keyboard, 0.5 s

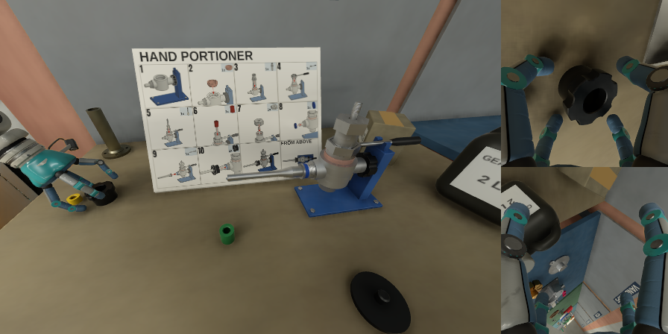R 442 8 252, 30 64 71, 50 -74 46, 126, tips 0 -73 123, 72 0 123, 0 72 123, -72 0 123. L -387 306 302, 51 85 9, 48 -37 80, 81, tips 0 49 123, 47 0 123, 0 -45 123, -46 0 123. Base. Head 2 37. Camera 1238, 0 60 80, 100 0 0

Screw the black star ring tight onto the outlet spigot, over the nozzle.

L> f2 x16 thumb 0 -7 0 index -7 0 0 middle 0 7 0 ring 6 0 0
